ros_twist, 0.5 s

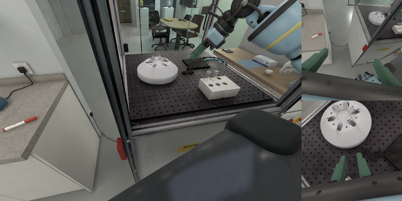R 473 -450 1229, 45 31 -84, 62 -78 5, 25. L 196 310 1459, 61 -47 -63, -61 -79 -1, 110. Base. Head -29 42. Camera 111 -40 1431, 65 -35 -67, -48 -88 0

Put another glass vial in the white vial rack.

right_twist: {linear: {x: 0.167, y: 0.097, z: -0.010}, angular: {x: -0.71, y: 0.44, z: 0.74}}
right_gripper: {position: 0.025}
left_twist: {linear: {x: 0.000, y: 0.000, z: 0.000}, angular: {x: 0.00, y: 0.00, z: 0.00}}
left_gripper: {position: 0.110}
cmd_vel: {linear: {x: 0.000, y: 0.000}, angular: {z: 0.000}}
head: {pan: 0.00, tilt: 0.00}
